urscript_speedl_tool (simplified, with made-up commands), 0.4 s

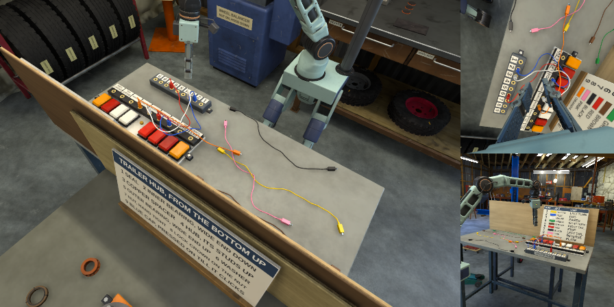R -134 614 810, -10 98 -16, 5 -15 -99, 28. Base. Camera 836, 2 81 59, 100 -3 0

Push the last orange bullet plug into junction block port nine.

speedl(in_tool([0.146, 0.163, 0.082, 0.01, 0.59, 0.39]), a=5)
rq_move(204)
set_base([0.000, 0.000, 0.000])
